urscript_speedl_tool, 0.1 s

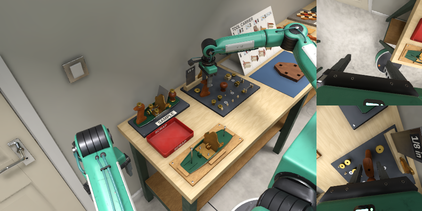R 195 792 997, 0 100 0, -35 0 94, 44. L -188 634 337, 0 100 0, 72 0 70, 110. Base. Camera 894, -6 69 73, 100 9 0

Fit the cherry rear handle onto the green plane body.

speedl(in_tool([0.004, 0.005, 0.030, 0.00, 0.00, 0.00]), a=5) # right
rq_move(153) # right
speedl(in_tool([0.000, 0.000, 0.000, 0.00, 0.00, 0.00]), a=5) # left
rq_move(0) # left
set_base([0.000, 0.000, 0.00])
